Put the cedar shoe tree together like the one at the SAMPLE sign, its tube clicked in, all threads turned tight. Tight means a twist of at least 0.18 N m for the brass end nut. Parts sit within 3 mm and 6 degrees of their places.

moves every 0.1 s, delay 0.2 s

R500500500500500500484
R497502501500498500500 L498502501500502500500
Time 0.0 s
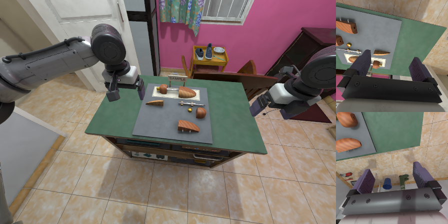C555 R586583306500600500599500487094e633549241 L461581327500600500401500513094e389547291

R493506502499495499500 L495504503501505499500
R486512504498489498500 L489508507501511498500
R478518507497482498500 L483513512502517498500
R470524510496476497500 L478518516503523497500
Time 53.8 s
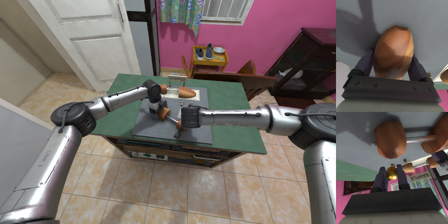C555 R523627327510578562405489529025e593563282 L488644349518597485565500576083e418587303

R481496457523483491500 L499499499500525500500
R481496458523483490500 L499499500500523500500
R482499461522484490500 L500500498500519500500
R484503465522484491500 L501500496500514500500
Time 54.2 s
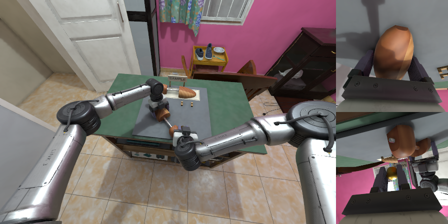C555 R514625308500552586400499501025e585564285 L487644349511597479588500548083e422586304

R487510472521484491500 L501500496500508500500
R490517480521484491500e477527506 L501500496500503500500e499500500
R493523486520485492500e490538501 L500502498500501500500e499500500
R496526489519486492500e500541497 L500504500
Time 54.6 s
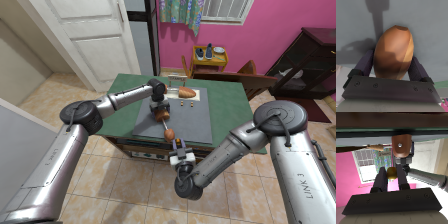C555 R509629296483523596403516479025e573572289 L488644347508597477594500535083e423586304

R497523492516488493500e502532496
R498520494513490495500e504526495
R499513497508494497500e505517496
R500508498504497498500e506512496
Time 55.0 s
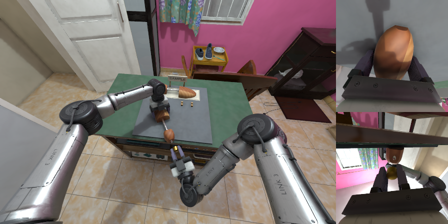C555 R507639292467502594411532468025e573587288 L488645347508597477594500535083e423586304

R500504500e508509496
R500502500e508508496
hold
hold
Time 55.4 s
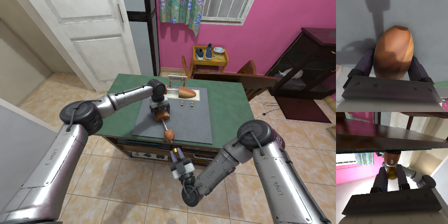C555 R507641292465500594412534467025e576591286 L488645347508597477594500535083e423586304

hold
hold
hold
R500499501
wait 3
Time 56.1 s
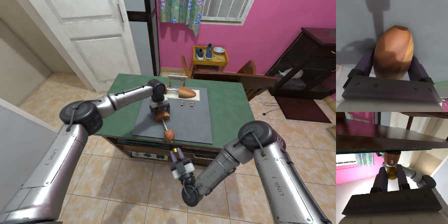C555 R507641292465500594412534467025e576591286 L488645347508597477594500534083e423586304

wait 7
R499500503e503501499
R498500506e507504497
R496500511e511505496
R494500514e512507495
R495500513e510508494
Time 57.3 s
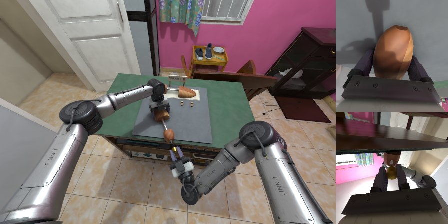C555 R506641294465500594412534467025e579593285 L488645347508597477594500534083e423586304

R496500511e507505496
R497499508e505505496
R497500506e505505497
R498500505e505505497
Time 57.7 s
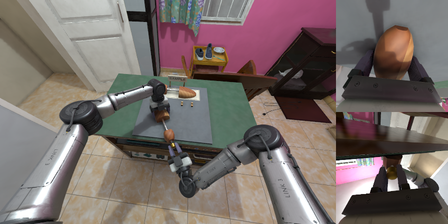C555 R504641299465500594412534467025e582595283 L488645347508597477594500534083e423586304

R498500505e506504497
R499500504e506505496
R499500502e506507495
R499500502
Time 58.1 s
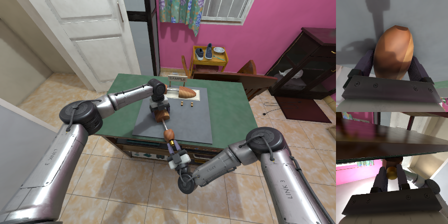C555 R503641301465500594412534467025e584598282 L488645347508597477594500534083e423586304

hold
hold
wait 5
R499500502491500522500e518522484
R499500502483500544500
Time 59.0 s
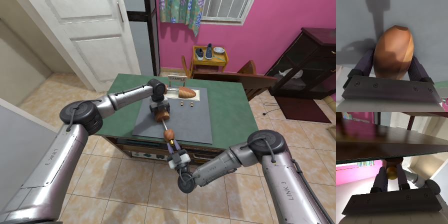C555 R503641302465500594412534467025e585599281 L488645347508597477594500534083e423586305

R500500500481500552500
R500499499480500553500e515526478
R500499500480500553500
R500500500481500552500e510523478
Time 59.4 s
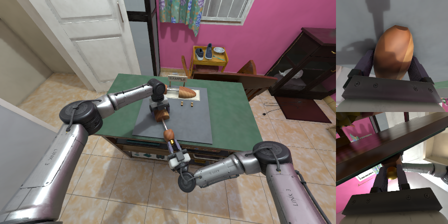C555 R503641302465500594411470467025e595613270 L487645348508597477594500534083e423586304

R500500500481500552500
R500500500480500553500e506522478
R501500500480500553500
R501500500480500552500e504520479
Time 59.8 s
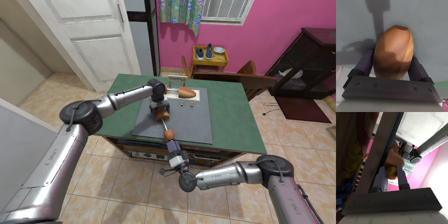C555 R503641302465500594462409486025e599623260 L487645348508597478594500535083e423586304

R500500500480500553500
R500500500480500553500e500520478
R500500499480500552500
R500500499480500552500e498519477
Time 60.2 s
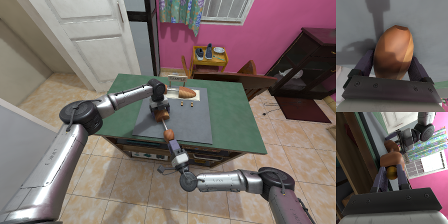C555 R503641302465500594539409514025e600632250 L487645348508597478594500535083e423586304

R500500499480500553500
R501500499480500553500e496518477
R501500499480500553500
R501500499480500552500e493518475
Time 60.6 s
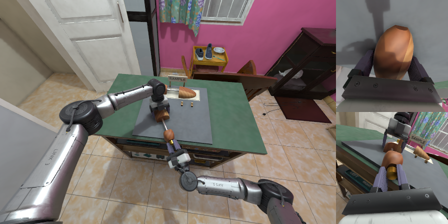C555 R503641302465500594590471533025e599640240 L487645347508597478594500535083e423586304

R500500499480500552500
R500500499480500552500e490517474
R500500499480500553500
R501500499481500549500e487516474
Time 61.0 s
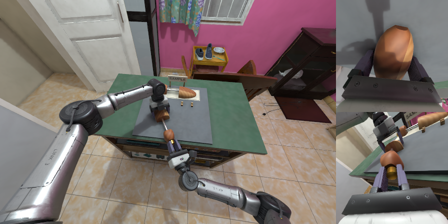C555 R503641302465500594580552530025e595648229 L487645347508597478594500535083e423586304

R500500498489500531500
R500500499496500511500
hold
L501504498
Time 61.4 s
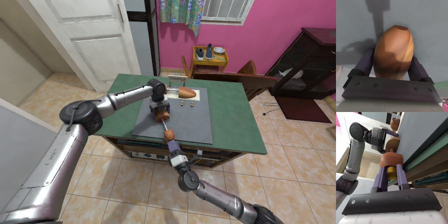C555 R503641302465500594538591514025e591652221 L488645347508597478594500534083e423586304

hold
hold
R500500498
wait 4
R500500498500500500510
R500501498500500500507
hold
hold
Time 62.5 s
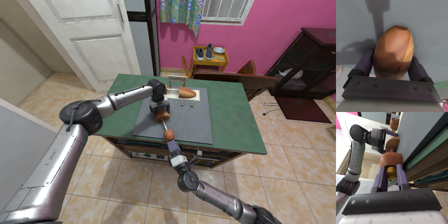C555 R503641302465500594538591514025e591653221 L488645347508597477594500534083e423586304

R501500499
R501500499
hold
R500500499505500486500e506494510
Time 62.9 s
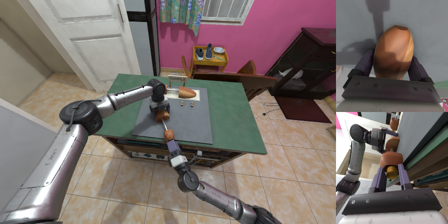C555 R503641302465500594538591514032e591653221 L488645347508597477594500534083e423586304

R500500499514500463500
R501500500520500449500e515482529
R501501500521500445500
R500500500521500444500e511480530
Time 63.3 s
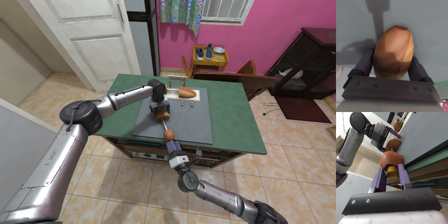C555 R503641301465500594574562527032e595648228 L488645347508597477594500534083e423586304

R500500499520500444500
R500500499520500445500e507480527
R500500499521500445500
R500500500521500444500e503480526
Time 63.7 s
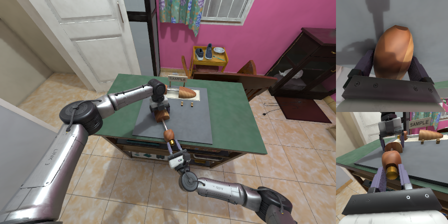C555 R503641301465500594588467533032e599640240 L488645347508597477594500534083e423586304

R500501499521500445500
R500500499521500445500e500479526
R500500499521500444500
R500500500521500445500e497478525
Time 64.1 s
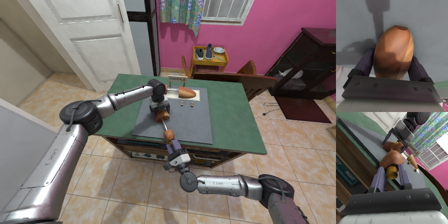C555 R503641301465500594541410515032e600631251 L488645347508597477594500534083e423586304

R500501500520500445500
R500500500521501444500e494477524
R500500499521500444500
R500501499521500445500e490475524
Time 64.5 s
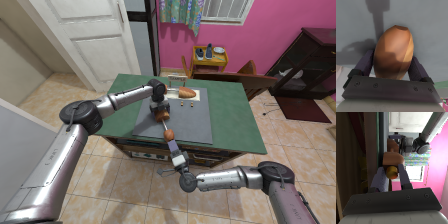C555 R503641302465500594460410485032e598622261 L488645347508597477594500534083e423586304

R501501500521500445500
R500500500521500445500e486474524
R500500499521500445500
R500500500521501445500e482471524
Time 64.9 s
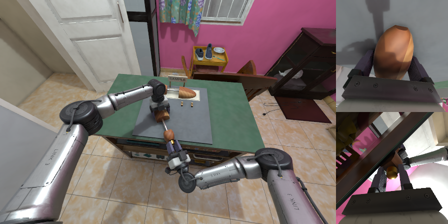C555 R503641302465499594409476466032e594611271 L488645347508597477594500534083e423586304

R501500500520501445500
R500500500520500445500
R500500499520500446500e485482512
R500500499516500459468e493493505
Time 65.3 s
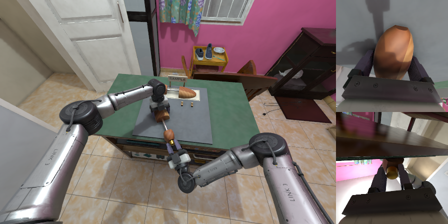C555 R503641302465500594425560472032e585599281 L488645347508597477594500534083e423586304

R501501499507500480500
hold
hold
hold
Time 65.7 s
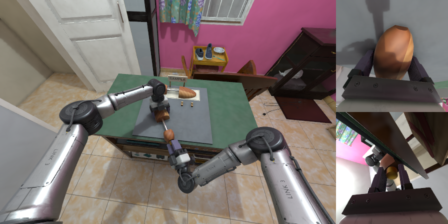C555 R503641302465500594453587482026e584596282 L488645347508597477594500534083e423586304

R500500499
R499500499495500513500e516520487
R499500499487500535500e533543469
R501500499481500550500
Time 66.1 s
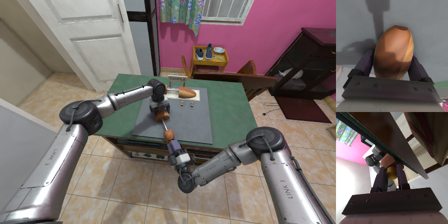C555 R503641302465500594447582480025e586600280 L488645347508597477594500534083e423586304

R501500499480500555500
R500500499479500556500
R500500499479500556500e511525477
R500500499479500555500
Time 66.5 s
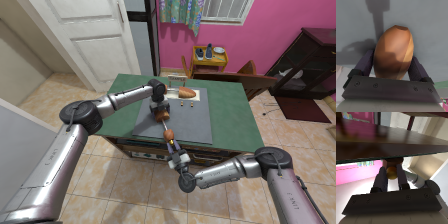C555 R503641302465500594407513465025e596616267 L488645347508597477594500534083e423586304

R500500499479500555500e507523477
R500500499479500556500
R500500499479500555500e503522476
R500500499479500555500
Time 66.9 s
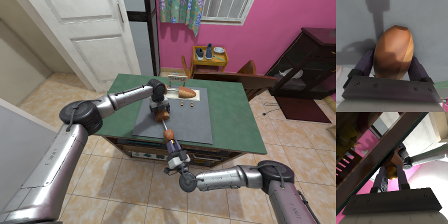C555 R503641302465500594432431475025e599626257 L488645347508597478594500534083e423586304

R501500499479500556500e501520477
R501500499479500556500
R501500499478500555500
R500500499479500555500e497519476
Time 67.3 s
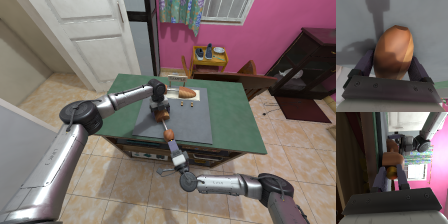C555 R503641302465500594508400502025e600635246 L488645347508597477594500534083e423586304

R500500499479500555500
R500500499478500555500e494518475
R500500499479500556500
R500501499479500556500e490518472
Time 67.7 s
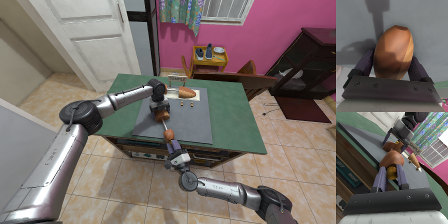C555 R503641302465500594577443529025e597643235 L488645347508597477594500535083e423586304

R500501499479500556500
R500500499479500555500e486518471
R500500499479500555500
R500500499479499556500e481517468
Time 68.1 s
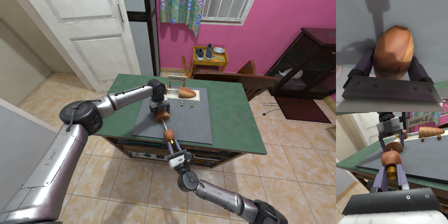C555 R503641302466500594590528533025e592652223 L488645347508597478594500534083e423586304

R500501499479500556500
R500501499484500543500e480512474
R500500498493500520500
R500500499498500505500
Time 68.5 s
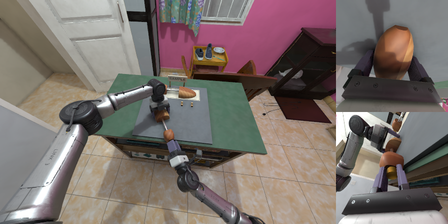C555 R503641302465500594539591514025e583658210 L488645347508597478594500534083e424586304

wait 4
R500500499500500500510
R500500499500500500507
hold
hold
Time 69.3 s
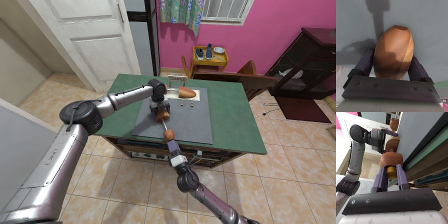C555 R503641302465500594538592514025e582658209 L488645347508597477594500534083e423586304

hold
R500500499506500485500
R500500499514500463500
R501500499519500449500e525484532
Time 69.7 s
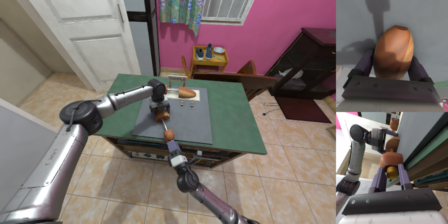C555 R503641302465500594546587517032e583658211 L488645347508597477594500534083e424586304

R501500499521500445500
R501500500521500445500e520481534
R500501500520500445500
R500500500520500444500e514480531
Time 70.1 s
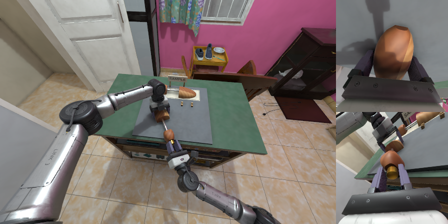C555 R503641302465500594592522534032e593651224 L488645347508597477594500534083e423586304

R500500499521500444500
R500500499521500445500e509480528
R500501499521500445500
R500501500521500444500e506480527
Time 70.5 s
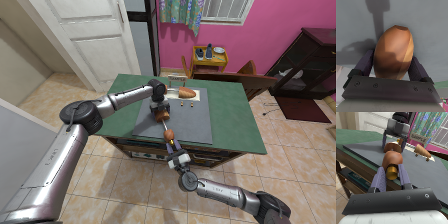C555 R503641302465500594574438527032e598643236 L488645347508597477594500534083e424586304

R500501499520500444500
R500500500520500445500e502480526
R500500499521500445500
R500500500521500445500e499479525
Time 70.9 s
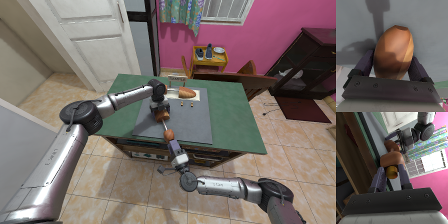C555 R503641302465500594501400500032e600634248 L488645347508597477594500534083e423586304

R500501499521500444500
R500500500521500444500e496477525
R500501499521500445500
R500500500521500445500e493476524
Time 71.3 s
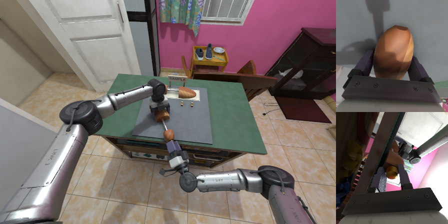C555 R503641302465500594427437473032e599625258 L488645347508597477594500534083e423586304

R500500499521500445500
R501500500521500445500e489474524
R500500499520501445500
R500500500521501445500e484473524
